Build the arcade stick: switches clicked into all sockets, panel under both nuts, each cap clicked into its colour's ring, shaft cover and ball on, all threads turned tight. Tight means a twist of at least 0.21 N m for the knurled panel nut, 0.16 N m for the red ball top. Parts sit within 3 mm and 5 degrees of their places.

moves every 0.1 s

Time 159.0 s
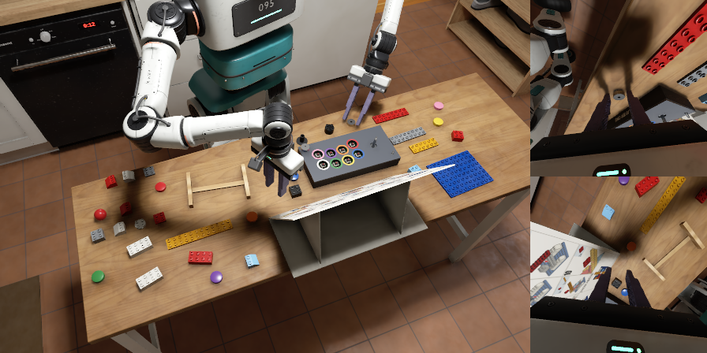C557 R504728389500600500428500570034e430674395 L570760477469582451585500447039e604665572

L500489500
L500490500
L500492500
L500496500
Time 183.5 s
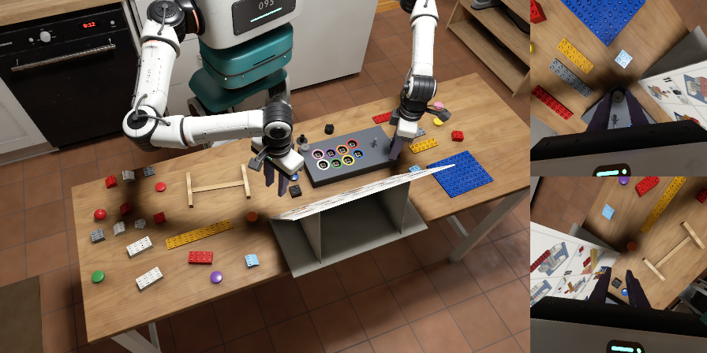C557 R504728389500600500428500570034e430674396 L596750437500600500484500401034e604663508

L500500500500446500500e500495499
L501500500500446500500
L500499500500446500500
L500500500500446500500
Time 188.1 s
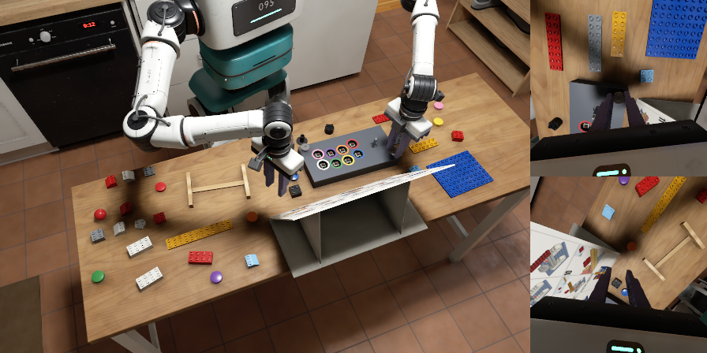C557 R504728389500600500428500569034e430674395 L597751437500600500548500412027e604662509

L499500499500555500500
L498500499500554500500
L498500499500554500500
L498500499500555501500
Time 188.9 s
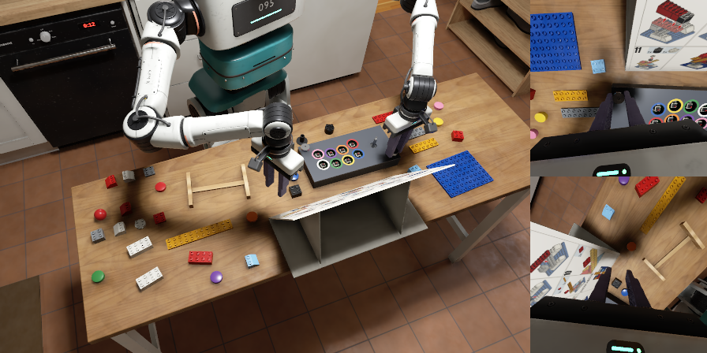C557 R504728389500600500428500570034e430674395 L597751437500600500408500461027e604663509

L499500500500532500500
hold
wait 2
L499500500500500500510
L499500500500500500508
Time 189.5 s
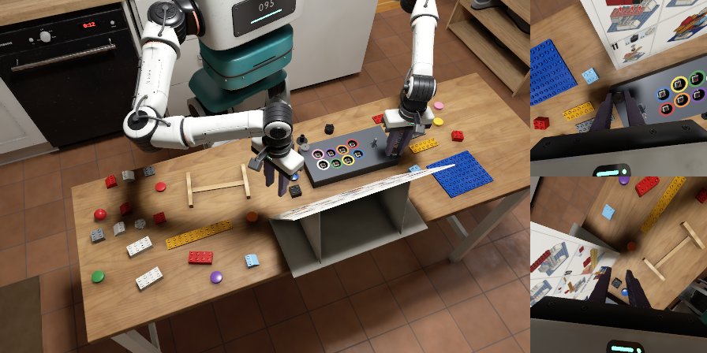C557 R504728389500600500428500570034e430674395 L597751437500600500401500488027e604663509

hold
hold
hold
hold
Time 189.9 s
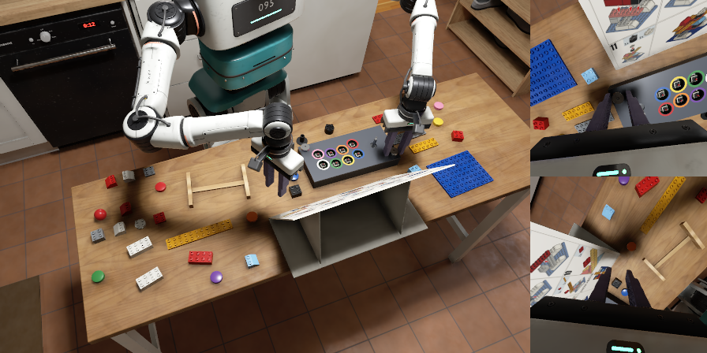C557 R504728389500600500428500570034e430674395 L596751437500600500401500488035e604663509

L500501500500488500500
L500500500500465500500
L500500500500450500500
L501500500500446500500
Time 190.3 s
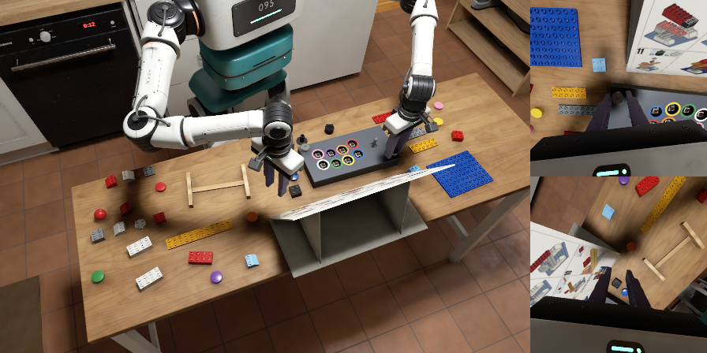C557 R504728389500600500428500569034e430674395 L596751437500600500422500437035e604663509

L501500500500446501500e500497499
L500500500500446501500
L500500500500446500500
L500500500500446500500
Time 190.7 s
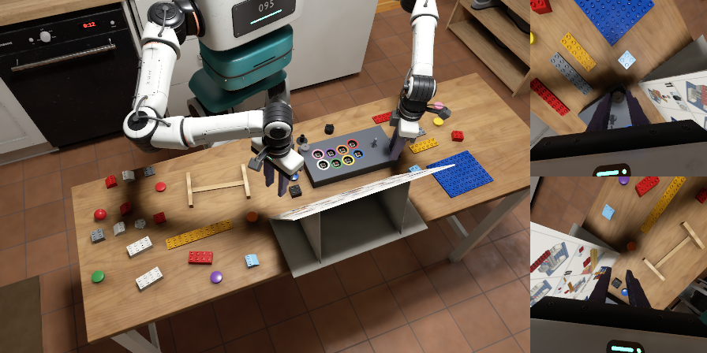C557 R504728389500600500428500570034e430675395 L596751437500600500494500400035e604663509

L500500500500445500500
L500500500501445500500
L500500500500446500500
L500500500500446500500e500496500
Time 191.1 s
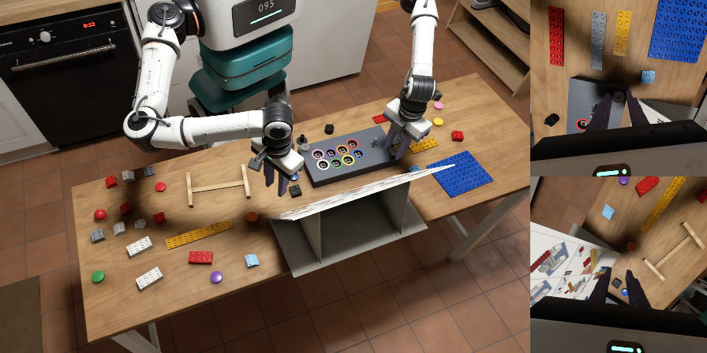C557 R504728389500600500428500570034e430675395 L596751437500600500570500429035e604663508

L500500500500446500500
L500499500500446500500
L500500500500445500500
L500500500500445500500
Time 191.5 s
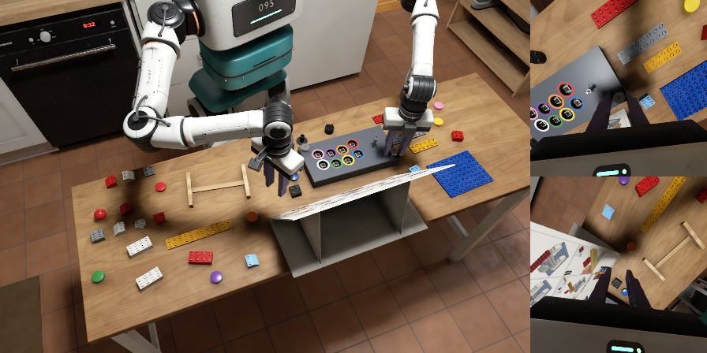C557 R504728389500600500428500569034e430674395 L596751437500600500600500504035e604662508

L500500500500446500500
L500500500500446500500e500496500
L500500500500446500500
L500500500500446500500
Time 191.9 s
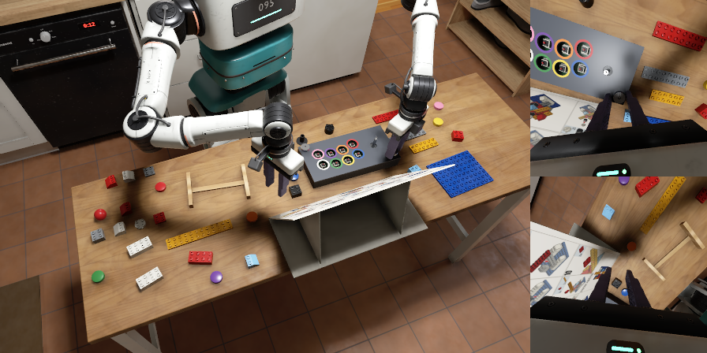C557 R504728389500600500428500569034e430674395 L596751437500600500564500577035e604661508

L500501500500445500500
L500500500500445500500
L500500500501446500500
L500500500501446500500e500496499
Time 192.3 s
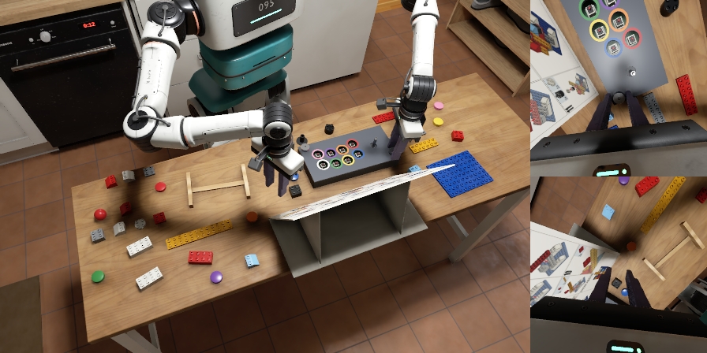C557 R504728389500600500428500569034e430674395 L596751437500600500486500599035e604661508

L500500500500446500500
L500499500500446500500
L500500500500458500500
L500500500500480500500
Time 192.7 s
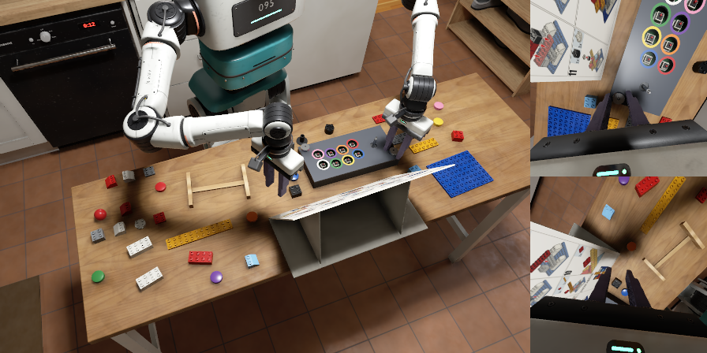C557 R504728389500600500428500570034e430674395 L596751437500600500426500568035e604660508

hold
hold
L500500500500500500466
hold
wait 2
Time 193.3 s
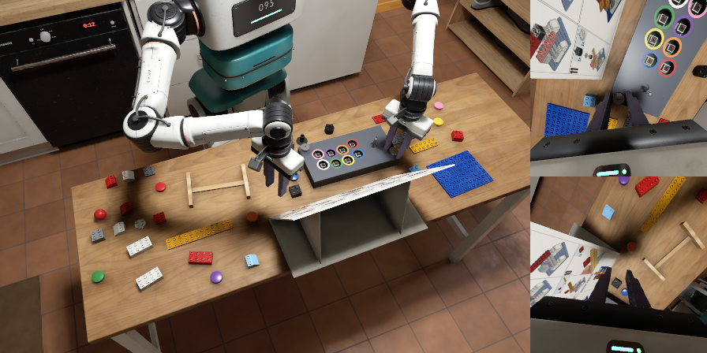C557 R504728389500600500428500570034e430674395 L596751437500600500425500566027e604660508

hold
hold
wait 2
L500500500500523500500
L500500500500547500500
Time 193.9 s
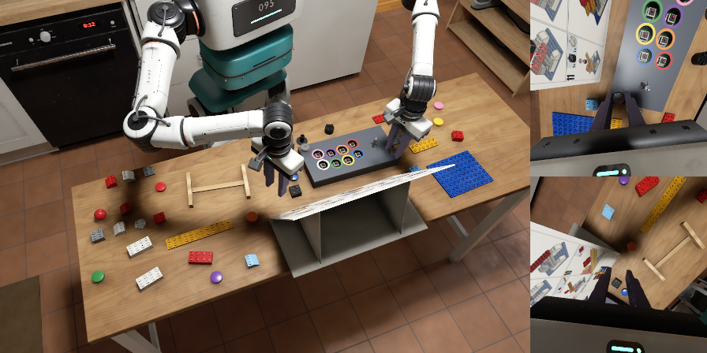C557 R504728389500600500428500569034e430674395 L596751437500600500444500583027e604660508

L500500500500554500500e501500500
L500500500500554500500
L501500500500554500500
L501500499500554500500
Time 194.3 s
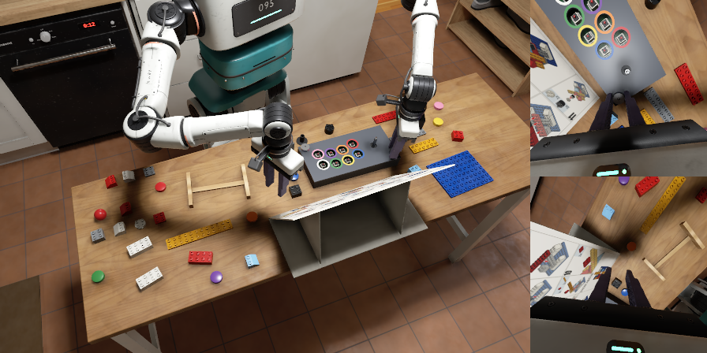C557 R504728389500600500428500569034e430674395 L596751437500600500523500597027e604661508

L501500499499555500500
L500500499499555500500e500499499
L500500498499554500500
L500500498499554500500
